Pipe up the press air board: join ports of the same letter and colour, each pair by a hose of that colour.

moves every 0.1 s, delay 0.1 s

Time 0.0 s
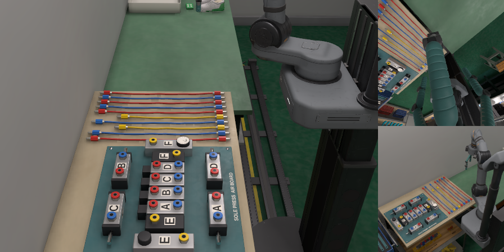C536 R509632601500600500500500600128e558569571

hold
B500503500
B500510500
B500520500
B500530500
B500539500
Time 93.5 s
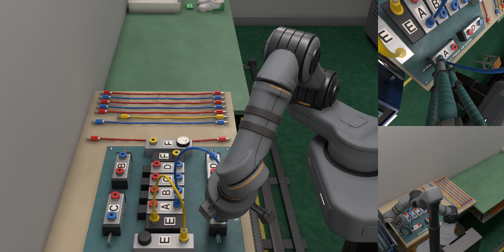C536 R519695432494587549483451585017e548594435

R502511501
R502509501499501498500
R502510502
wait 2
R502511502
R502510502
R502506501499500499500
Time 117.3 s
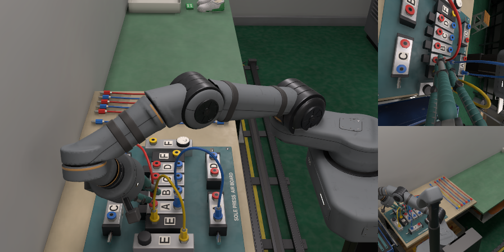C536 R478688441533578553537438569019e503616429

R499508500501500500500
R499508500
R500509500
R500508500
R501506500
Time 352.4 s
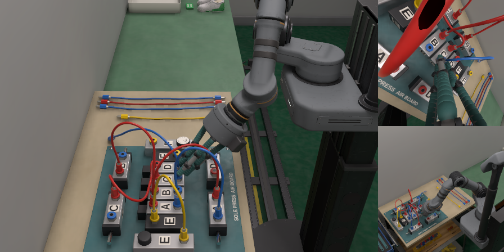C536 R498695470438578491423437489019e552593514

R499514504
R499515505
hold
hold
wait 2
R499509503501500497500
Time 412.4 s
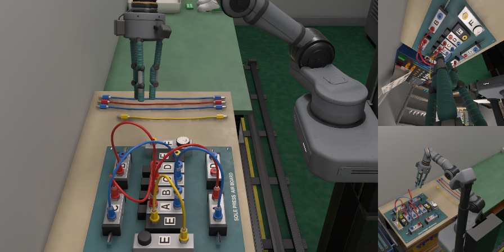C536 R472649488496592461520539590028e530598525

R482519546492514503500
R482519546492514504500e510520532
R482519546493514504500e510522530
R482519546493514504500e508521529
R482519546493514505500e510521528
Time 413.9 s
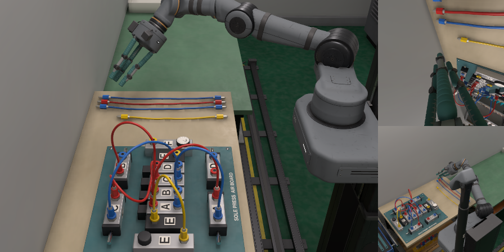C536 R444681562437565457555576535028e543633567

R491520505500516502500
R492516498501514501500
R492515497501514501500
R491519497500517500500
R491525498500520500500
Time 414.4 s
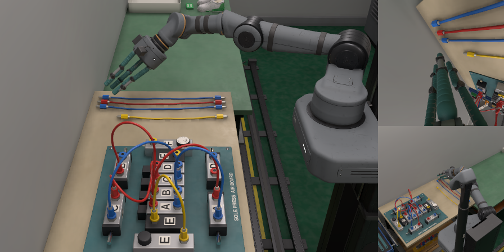C536 R438692567424562480560579515028e548639558

R492524499501519500500
R495520499502516499500
R497511499501510499500e493490489
Re495491496
hold
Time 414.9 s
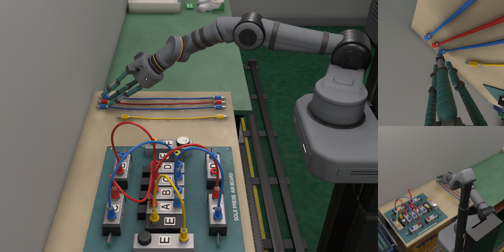C536 R435702566422562501562578499028e545632551

hold
R496504501501500500500
R492509502501501500500
R490512503
R491512502500501500500
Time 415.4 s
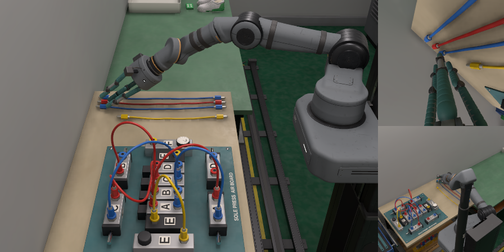C536 R433704567422562502562578499028e542635551

R495511501
R498508499500500501472
R500506499
R500504499500500500500
R499503501
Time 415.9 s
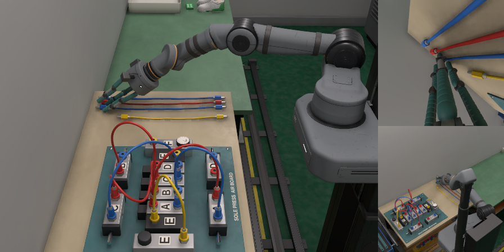C536 R431709567421562503562579499022e541639551

hold
R498502500
hold
R500500500
R501497500
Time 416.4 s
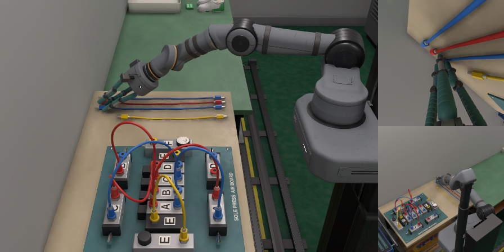C536 R431709567421562503562579499019e541639552

R502490498
R502483496
R502479496
R501479496
R501487497
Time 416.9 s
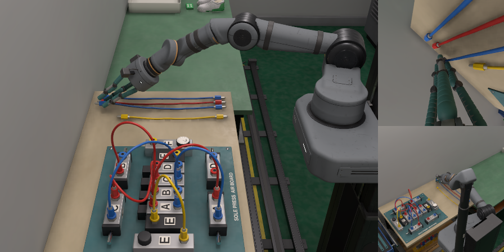C536 R432702566421562503562579499019e542633551

hold
hold
hold
hold
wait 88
R500497496501496497500
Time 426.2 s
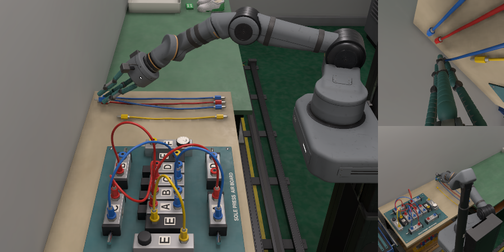C536 R432699565422562503562579499019e542629550

R501494491502490493500
R502493487503484488500
R503493483505480485500
R504492480507478485500
R505491478508478485500
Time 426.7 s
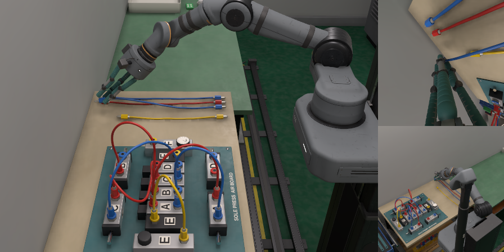C536 R433696559435575488572566521019e532616553

R505491478510478486500
R505492478511478487500
R505492479512479488500
R505491479513479489500
R506492478514479490500
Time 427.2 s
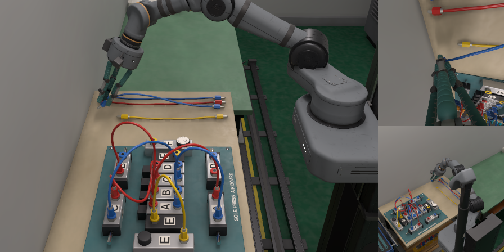C536 R436691547461591483569541560019e518610545

R506492477514479491500
R506492477515479493500
R506492478516479494500
R507492478516480495500
R508493478516480496500
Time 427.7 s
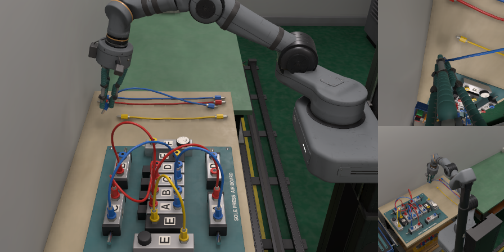C536 R438687537478597495546515588019e513606533

R507493477516480498500
R508492478516480500500
R509492478516481501500
R509492479515481502500
R508493479515481504500
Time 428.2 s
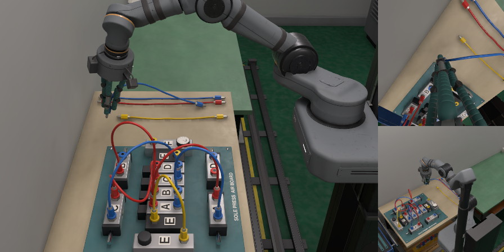C536 R443683525478596517510485598019e516599519

R508494481515481505500
R509493481514482506500
R509493480513482506500e526495489
R510495480511480506500e526496493
R510498480510478505500
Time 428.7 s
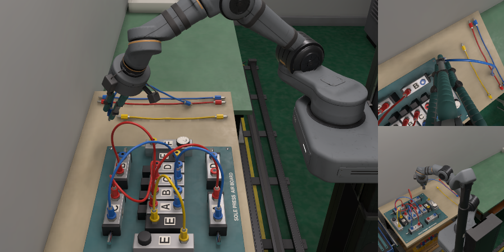C536 R447679513458585532476456587019e531594509

R510500480509477503500
R510502480509477501500
R510504480509476499500
R511506480509475497500
R511507481509474497500
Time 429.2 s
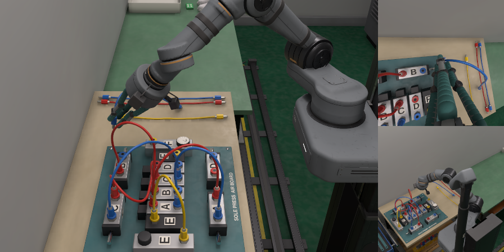C536 R452679503443578525448442563019e539591508

R510507481509474497500
R510508482509475498500
R509510483509476498500
R506515488506483498500
R503518494503491498500
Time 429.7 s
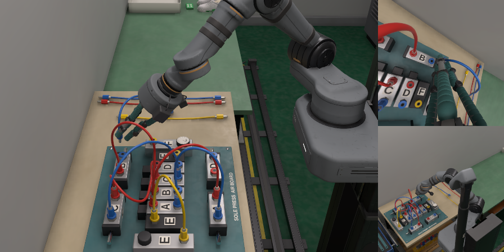C536 R458684493438578509425438521019e544589508

R501513498502496499500
hold
R500500500
hold
hold
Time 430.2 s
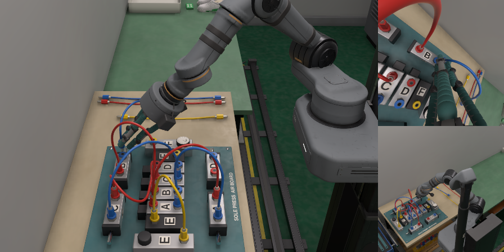C536 R458689491439579507422438512019e543592507

hold
hold
hold
hold
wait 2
R500504500
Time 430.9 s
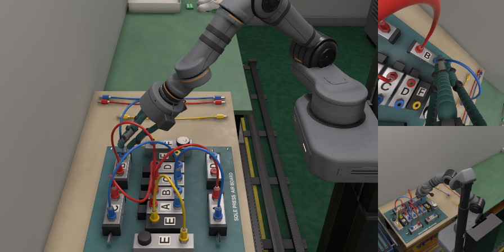C536 R458689491439579507422438512019e543592507

R500507500501500500500
R500508500
R500508501
R501509501
R501509501501500499500
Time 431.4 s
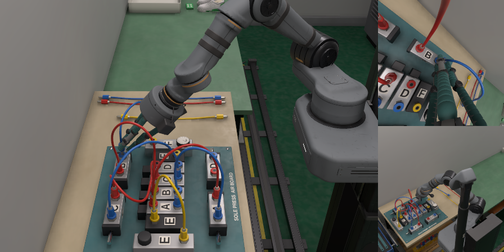C536 R458692491439579508422438511019e542595507

R501515502501500497500
R502522502501500496500
R503520503500501496500
R503521503500500495500
R502520503501500494500
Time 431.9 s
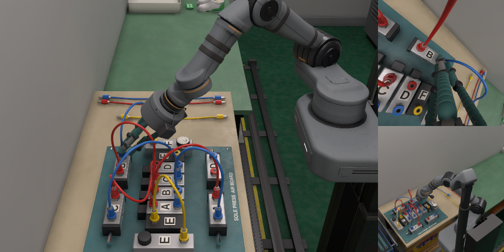C536 R459695491438578508422438511019e541597506

hold
R502519504
hold
hold
R502518504
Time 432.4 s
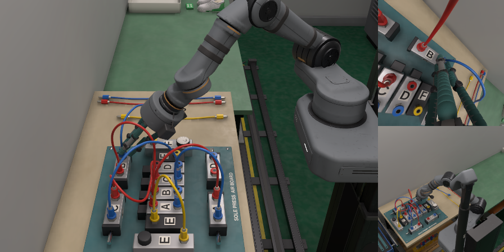C536 R458695491439579508422438511019e540597506

R501511502500500497500
R500503501500500500500
R499499500499500501500
R499496500499500501500
R499495500
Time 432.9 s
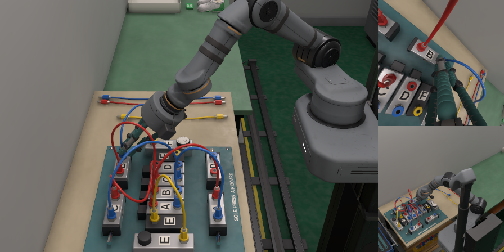C536 R458695491438578508422438511019e542597506

hold
hold
hold
hold
hold
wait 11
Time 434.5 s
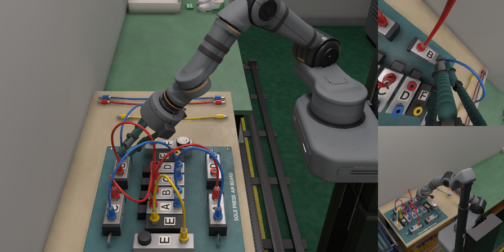C536 R458695491439579507422438511018e541597506

hold
hold
hold
hold
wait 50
R499495500500500502513
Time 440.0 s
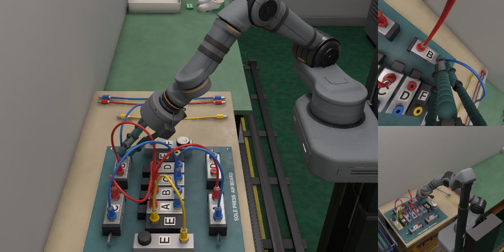C536 R458695491439579507422438511018e541597506

hold
hold
hold
hold
R506497499500499498500
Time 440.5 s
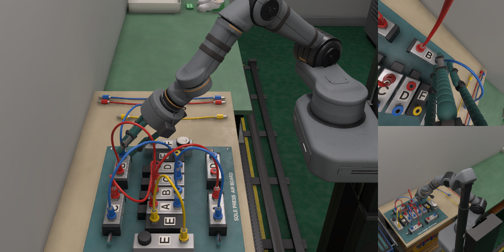C536 R458694491438578507423437511032e542597507

R515490498500498496500
R524482497499498493500
R531477497499497490500
R531474500500496488500
R526473505500496486500
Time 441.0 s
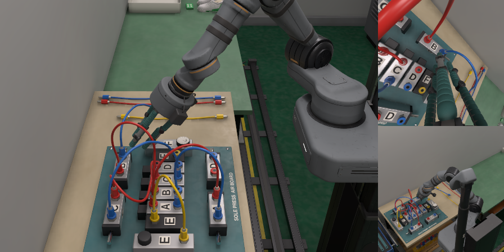C536 R469685490446584504416446508032e546585509

R515475507500495484500
R498483506501492484500
R483489505501489485500
R475491504501487485500
R469493500502483485500
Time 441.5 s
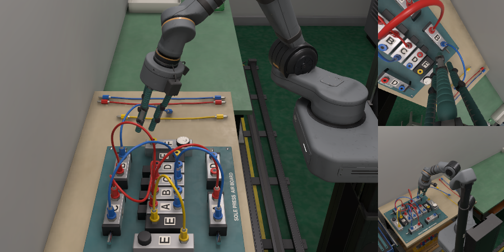C536 R468674494474597498404474493032e538578512

R468494496503481486500
R474494495503484489500
R483493496503490494500
R493495499502495498500
hold
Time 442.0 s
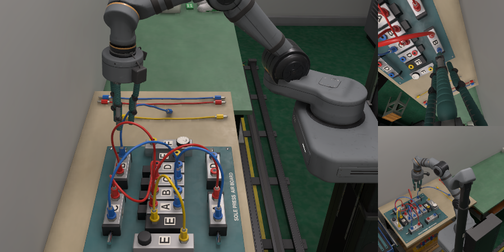C536 R457671492492600497405492469032e519587506

hold
hold
B500499500
B500493500
B500482500
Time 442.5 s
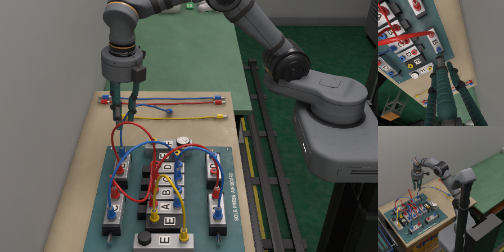C536 R457671492492600497405492469032e519587506

B501470500
B501460500
B500452499
B500445499
B501439500
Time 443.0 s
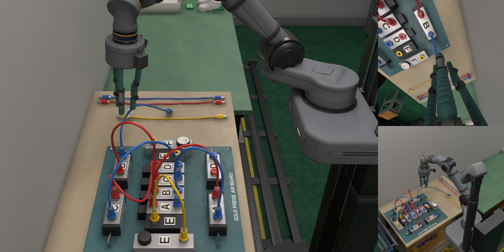C536 R457671516492600498405492469032e519587529

B501435500
B500434500
B500434499
B501437499
B501441500
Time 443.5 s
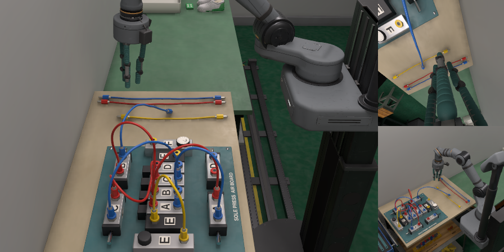C536 R457671552492600497405491469032e519587565

B500447500
B500455500
B501465500
B501475500
B500485500
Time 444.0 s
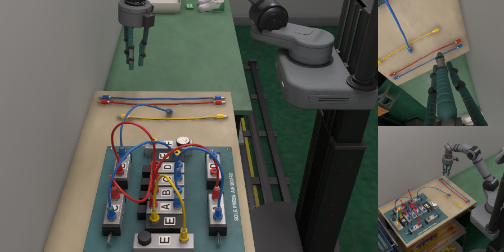C536 R456671575492600497405491469032e519587588

hold
hold
hold
hold
hold
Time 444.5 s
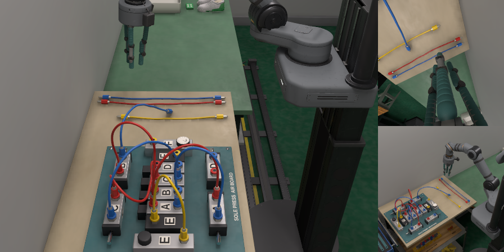C536 R457671575492600497405492469032e519587589

hold
hold
hold
R503506498501496497500
R508512497503491493500
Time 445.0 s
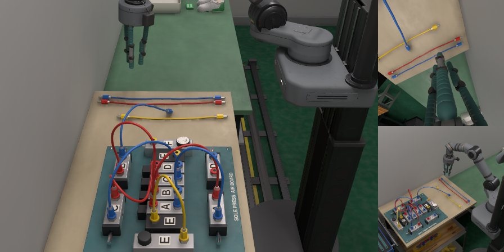C536 R457672575494600498406493467032e518587589

R512520493505486488500
R516525490508482485500
R520526487510480485500
R524524484511480485500
R528522482512480486500
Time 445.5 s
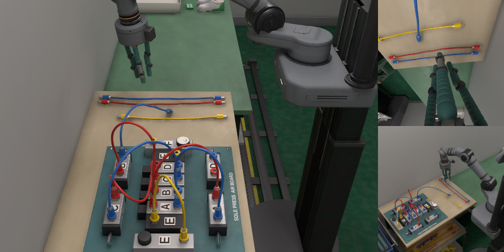C536 R467684570518597514423523440032e508597575

R530521479513480487500
R532521478514480488500
R532520478514481489500
R524519485510485493500
R514518493506489496500
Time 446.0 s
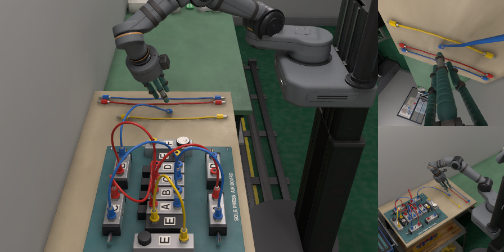C536 R481694559527586542453550427032e507604556

R506512500503494498500
hold
hold
hold
hold
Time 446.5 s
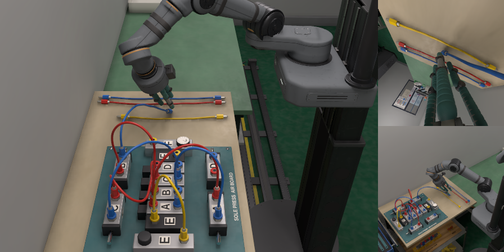C536 R484698559526584548460554426032e508607550

R501506499
R503511499
R504513500
R503513502
R502512502
